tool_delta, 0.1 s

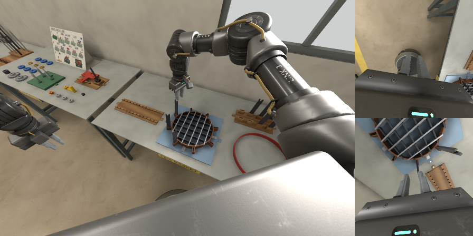R 12 493 527, 0 100 1, -71 0 -70, 24. L -492 471 220, 0 100 0, 63 0 78, 18. Base. Head -15 53. Camera 694, 0 80 60, 100 0 0

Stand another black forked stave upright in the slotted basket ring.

R535462495500500496500 L499501499500500500500
